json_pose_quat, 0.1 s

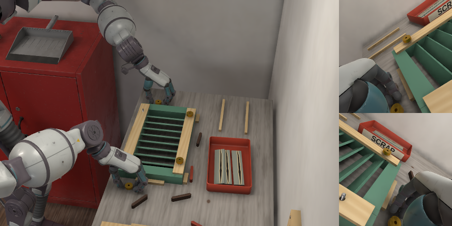R 595 -178 20, 0 0 -100, 100 8 0, 37, tips 21 29 153, 34 86 154, 9 86 154. L 573 297 21, -1 0 -100, -100 -7 1, 37, tips 21 -28 154, 34 -86 155, 9 -85 155. Base. Camera 986 -1156 1167, -19 76 -63, 97 24 -1
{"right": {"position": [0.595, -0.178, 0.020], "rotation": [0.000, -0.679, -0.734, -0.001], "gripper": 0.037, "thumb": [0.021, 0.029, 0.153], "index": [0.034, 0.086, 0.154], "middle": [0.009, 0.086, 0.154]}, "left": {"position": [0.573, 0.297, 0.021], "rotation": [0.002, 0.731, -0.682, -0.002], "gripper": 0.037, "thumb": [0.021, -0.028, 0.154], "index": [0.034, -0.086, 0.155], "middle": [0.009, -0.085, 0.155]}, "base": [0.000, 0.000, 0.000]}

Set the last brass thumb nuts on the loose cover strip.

{"right": {"position": [0.597, -0.178, 0.018], "rotation": [-0.002, -0.680, -0.733, -0.002], "gripper": 0.019, "thumb": [0.022, 0.034, 0.153], "index": [0.034, 0.082, 0.154], "middle": [0.009, 0.082, 0.154]}, "left": {"position": [0.574, 0.298, 0.017], "rotation": [-0.001, 0.731, -0.682, 0.000], "gripper": 0.027, "thumb": [0.021, -0.035, 0.153], "index": [0.034, -0.081, 0.155], "middle": [0.009, -0.081, 0.155]}}
